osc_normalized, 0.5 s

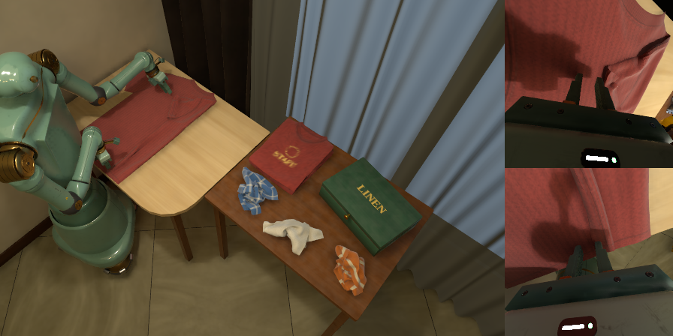R 211 36 30, 0 0 -100, 56 -83 0, 24. L 479 473 32, 41 -17 -89, 63 -65 42, 24. Base. Camera 778 -1037 1615, 6 53 -84, 100 -8 2

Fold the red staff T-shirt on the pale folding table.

[0.005, 0.000, 0.178, 0.000, 0.000, 0.000, 0.57, 0.002, 0.001, 0.185, 0.000, 0.000, 0.000, 0.56, 0.000, 0.000, 0.000]
